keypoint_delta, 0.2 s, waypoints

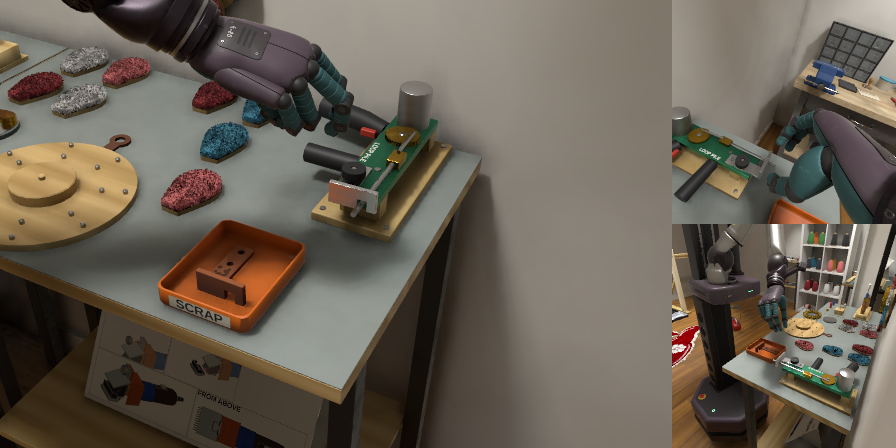R -14 357 649, 32 90 30, 91 -21 -34, 38, tips 15 20 124, 24 73 125, 6 73 125, -10 40 66, -22 39 59. Base. Camera 519, 2 60 80, 100 -4 0

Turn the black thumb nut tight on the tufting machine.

R497489502500499504508495502t500499500i500500500m499501499r500500500l500500500 B500500501
